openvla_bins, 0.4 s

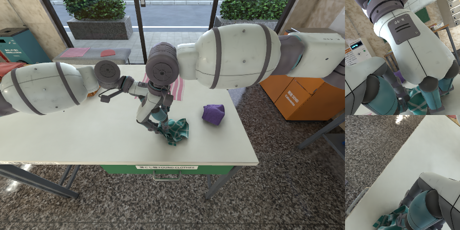R -39 53 509, 41 61 68, -91 27 30, 0, tips 21 47 154, 29 65 155, 6 65 155. L -35 -7 560, 41 70 59, -91 30 27, 0, tips 19 -48 152, 31 -61 155, 6 -55 151. Base. Head 0 48. Camera 1271, 0 -67 -74

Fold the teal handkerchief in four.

106 136 136 127 135 122 1 128 128 128 128 128 128 128 128 128 106 136 136 127 135 122 0 128 128 128 128 128 128 128 128 128 128 128 128 128 128
